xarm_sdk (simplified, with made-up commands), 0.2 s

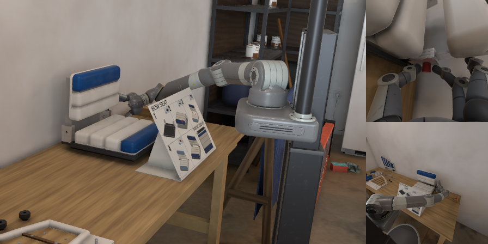R 776 -339 82, 75 58 -32, 44 -8 89, 25, tips 0 -26 175, 30 98 174, 0 23 177, -30 105 172. Base. Camera 138 1715 679, 13 -95 -28, -99 -15 7
arm.set_servo_cartesian([775.9, -339.3, 82.2, 109.5, -18.4, 121.5])
arm.set_gripper_position(141)
arm.move_thumb(0.0, -25.8, 174.6)
arm.move_index(30.3, 98.3, 174.3)
arm.move_middle(0.0, 22.8, 177.1)
arm.move_ring(-30.3, 105.0, 172.3)
base.move(0.0, 0.0, 0.0)

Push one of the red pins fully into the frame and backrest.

arm.set_servo_cartesian([775.9, -338.4, 81.9, 109.5, -18.5, 121.5])
arm.set_gripper_position(162)
arm.move_thumb(0.0, -28.9, 175.7)
arm.move_index(30.3, 100.0, 173.2)
arm.move_middle(0.0, 23.7, 177.1)
arm.move_ring(-30.3, 106.2, 172.0)
